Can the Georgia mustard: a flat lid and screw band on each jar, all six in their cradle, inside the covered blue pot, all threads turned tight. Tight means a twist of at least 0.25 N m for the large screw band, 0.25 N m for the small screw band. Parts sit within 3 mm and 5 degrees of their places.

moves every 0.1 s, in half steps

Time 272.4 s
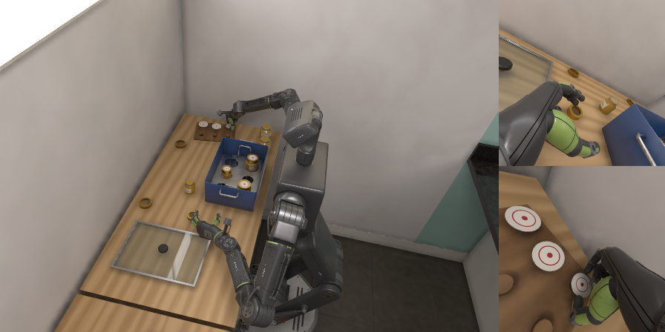C543 R501834689500600500469500595025t516519607i516574608m506543574r490540566l479539560e571749640 L483816509499530595600500501076t515499624i524408625m507408625r490460566l478461559e534793393

Ri501495500
Rt500499499i500499499
Rt500501499i500497498m500500498r500500498l500500498
Rt500502499m500500497r500500497l501500497
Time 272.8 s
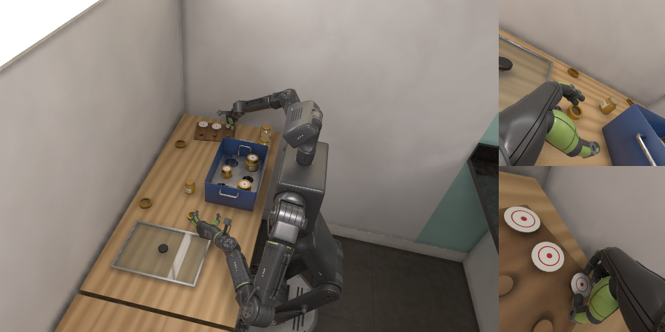C543 R501833689500600500470500595022t517521606i517571607m506543574r490540566l479539559e571749640 L483816509499530595600500501076t515499624i524408625m507408625r490460566l478461559e534793393

Rt500503499i500497499m500500497r500500497
Rt500504499i501496499m500500497r500500497l501501497
R502498498m500500497r500500497
Rm500500497r500500497l500500498
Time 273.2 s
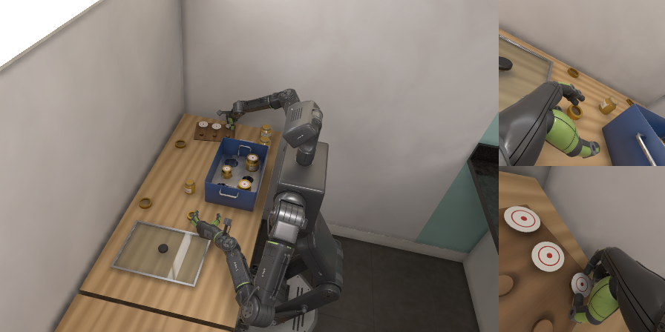C543 R501833689500600500470500595021t517521606i517572607m506544570r490540562l479540555e571749640 L483816509499530595600500501076t515499624i524408625m507408625r490460566l478461559e534793393

Rm500500497r500500497l500500498
hold
Rm500500497r500501498l500501498
hold
R502496498
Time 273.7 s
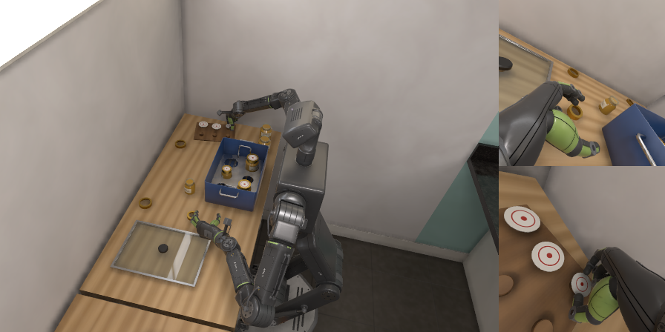C543 R501833689500600500470500595021t517521606i517572607m506544566r490541559l479540553e571749640 L483816509499530595600500501076t515499624i524408625m507408625r490460566l478461559e534793393

R502482498m500501499r499501499l500501499
R501462496
R501436494
R499418486
